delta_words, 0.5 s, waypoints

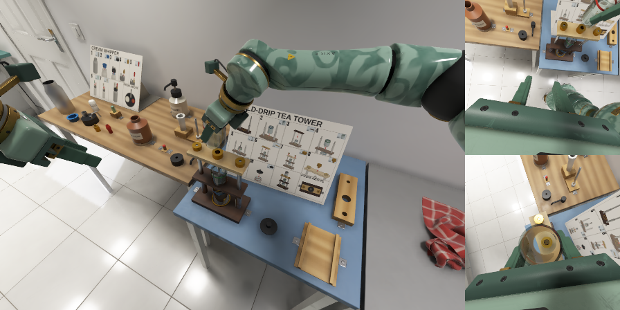R -50 320 404, -41 87 29, 56 -1 83, 57. L -287 273 267, 29 87 40, 82 -1 -57, 42. Base. Head -4 45. Camera 662, 0 71 70, 100 0 0

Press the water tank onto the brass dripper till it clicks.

R right 2 down 9 away 1 tipaway 0 close 10 L right 0 E501500
